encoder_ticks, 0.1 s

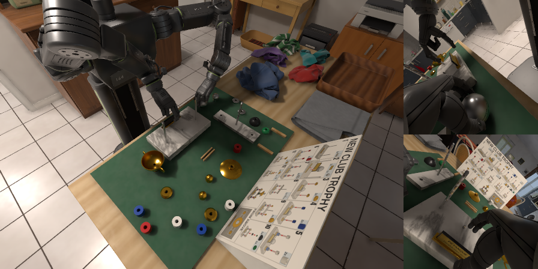R joints 128 2 -122 140 65 -72 143, 339 0 98, 3 -1 -100, 100 -3 3, 60, tips 12 3 104, 20 76 106, 6 75 105, -8 33 55, -18 33 50. L joints 103 76 -122 130 109 -45 -51, 343 195 43, 0 0 -100, 0 100 0, 43, tips 12 -11 104, 21 -66 105, 6 -67 105, -8 -35 48, -19 -35 43. Torso joints 643. Base. Camera 777 -321 657, -39 47 -79, 74 67 3
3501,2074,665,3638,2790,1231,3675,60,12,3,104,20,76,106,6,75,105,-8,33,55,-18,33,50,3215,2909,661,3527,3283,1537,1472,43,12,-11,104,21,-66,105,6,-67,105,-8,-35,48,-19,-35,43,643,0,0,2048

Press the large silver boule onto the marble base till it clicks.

3520,2130,642,3606,2794,1272,3591,60,12,2,104,20,76,106,6,75,105,-9,33,55,-18,33,49,3218,2908,663,3527,3285,1534,1475,28,18,-59,83,18,-40,97,5,-41,95,-8,-36,47,-18,-35,43,643,0,0,2048
